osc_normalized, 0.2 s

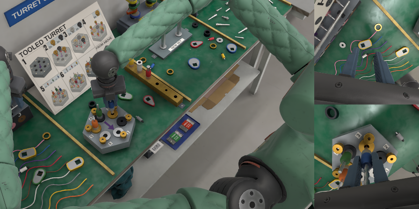R 643 243 129, 0 0 -100, -48 -88 0, 21. L 784 513 232, 0 0 -100, -82 -57 0, 29. Base. Camera -22 643 1198, 42 -40 -82, -67 -74 2

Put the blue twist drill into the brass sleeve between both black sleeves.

[0.005, 0.001, -0.009, 0.000, 0.000, 0.000, 1.00, 0.002, 0.002, -0.002, 0.000, 0.000, 0.000, 0.47, 0.000, 0.000, 0.000]
